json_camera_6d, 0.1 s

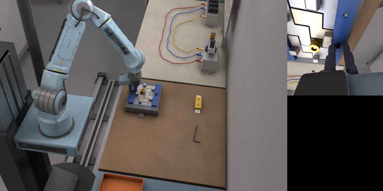R -45 -32 1813, -2 71 70, -97 14 -17, 15. Base. Camera 2163, 2 -71 -70
{"arm": {"position": [-0.045, -0.032, 1.813], "rotation": [0.225, 0.685, -0.693, -0.974, 0.144, -0.174], "gripper": 0.015}, "base": [0.000, 0.000, 0.000]}

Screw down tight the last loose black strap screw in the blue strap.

{"arm": {"position": [-0.048, -0.034, 1.814], "rotation": [0.679, 0.523, -0.516, -0.734, 0.466, -0.494], "gripper": 0.016}, "base": [0.000, 0.000, 0.000]}
